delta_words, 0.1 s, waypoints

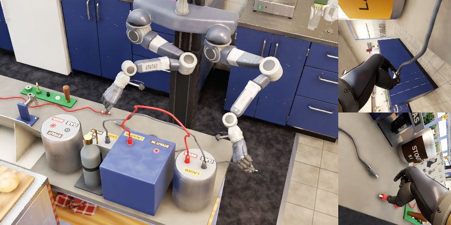R -256 1415 1586, -34 93 14, -38 1 -93, 32, tips 15 14 124, 15 79 125, 7 43 69, -10 41 61, -22 39 55. L 415 1427 1213, 71 64 -31, 40 0 92, 5, tips 16 -31 124, 16 -58 125, 7 -45 63, -10 -42 56, -22 -42 51. Base. Camera 1488, 2 67 74, 100 -3 0

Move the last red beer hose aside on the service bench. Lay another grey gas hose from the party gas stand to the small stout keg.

R right 48 down 3 near 43 tipaway 4 ccw 1 tipleft 11 open 1t500499500i500501500m499500505r500499506l501499503 L up 1 near 1 close 5t504469486i506529484m500500500r501501501l501501501 B500500500
